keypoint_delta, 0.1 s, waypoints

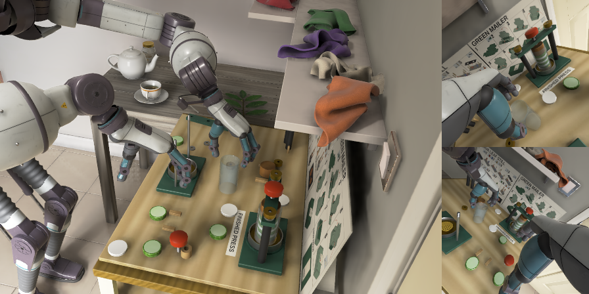R -125 613 723, 0 100 0, 100 0 4, 119, tips 21 -14 152, 30 130 154, 6 130 154. L 68 703 935, 2 100 0, -92 2 38, 71, tips 21 -12 153, 34 -104 155, 9 -104 154. Base. Camera 841, 3 58 81, 100 -6 0

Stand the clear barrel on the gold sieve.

R500500500501500500501499501t500500500i500500500m500500500 L501510500494499503503500500t500500500i500500500m500500500 B500500500
